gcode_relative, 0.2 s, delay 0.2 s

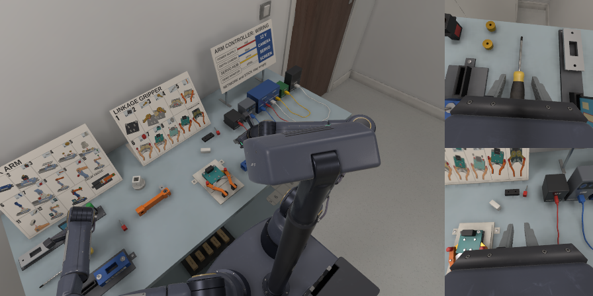R 478 -310 120, 69 3 -73, 5 -100 0, 23. L 528 492 34, 1 57 -82, 100 -1 0, 56. Base. Camera -112 228 1007, 52 -39 -76, -66 -75 -6

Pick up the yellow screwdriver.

T2 G91 G1 X0.3 Y2.6 Z-3.3 A0.0 B0.0 C0.0 S46.4
